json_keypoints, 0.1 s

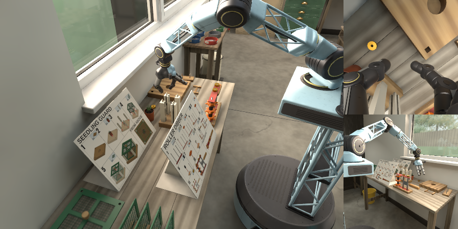R 825 140 138, 12 -16 -98, -48 -87 8, 39, tips 0 -32 176, 30 124 157, 0 30 178, -30 123 158. Camera 125 1133 877, 44 -66 -61, -84 -54 -3
{"arm": {"points": [810.7, 158.8, 255.5, 839.7, 166.0, 135.5, 810.9, 114.2, 140.2], "thumb": [0.0, -32.5, 176.1], "index": [30.3, 124.3, 157.1], "middle": [0.0, 30.3, 178.0], "ring": [-30.3, 123.1, 158.5]}}

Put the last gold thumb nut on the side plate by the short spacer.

{"arm": {"points": [842.0, 196.6, 226.8, 880.3, 197.5, 109.3, 839.8, 154.0, 110.8], "thumb": [0.0, -32.3, 176.1], "index": [30.3, 124.7, 157.1], "middle": [0.0, 30.0, 178.0], "ring": [-30.3, 124.7, 157.3]}}
